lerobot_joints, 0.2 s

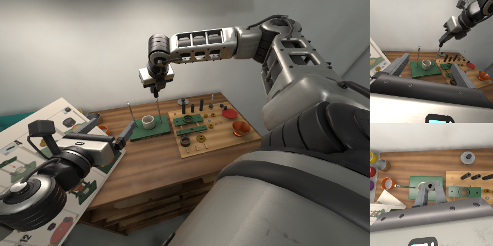R joints 110 60 -109 109 -114 70 69, 535 -304 229, 55 -14 -82, -25 -97 0, 18. L joints 85 29 -106 124 -13 -47 -82, 431 -88 241, 63 -76 -17, -77 -64 0, 106. Torso joints 400. Base. Head -44 44. Camera 99 -57 497, 52 -50 -69, -70 -72 0
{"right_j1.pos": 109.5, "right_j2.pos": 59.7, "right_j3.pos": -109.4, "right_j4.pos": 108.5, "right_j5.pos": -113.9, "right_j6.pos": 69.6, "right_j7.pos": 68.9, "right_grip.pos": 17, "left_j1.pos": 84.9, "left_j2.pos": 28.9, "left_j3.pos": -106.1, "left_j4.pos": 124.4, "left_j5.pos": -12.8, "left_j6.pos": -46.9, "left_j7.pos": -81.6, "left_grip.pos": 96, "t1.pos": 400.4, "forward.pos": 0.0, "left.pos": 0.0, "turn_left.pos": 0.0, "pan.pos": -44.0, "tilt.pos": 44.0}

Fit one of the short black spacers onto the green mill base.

{"right_j1.pos": 108.5, "right_j2.pos": 59.6, "right_j3.pos": -109.6, "right_j4.pos": 108.3, "right_j5.pos": -114.9, "right_j6.pos": 68.8, "right_j7.pos": 69.5, "right_grip.pos": 0, "left_j1.pos": 84.9, "left_j2.pos": 28.9, "left_j3.pos": -106.1, "left_j4.pos": 124.4, "left_j5.pos": -12.9, "left_j6.pos": -46.9, "left_j7.pos": -81.6, "left_grip.pos": 96, "t1.pos": 400.4, "forward.pos": 0.0, "left.pos": 0.0, "turn_left.pos": 0.0, "pan.pos": -44.0, "tilt.pos": 44.0}
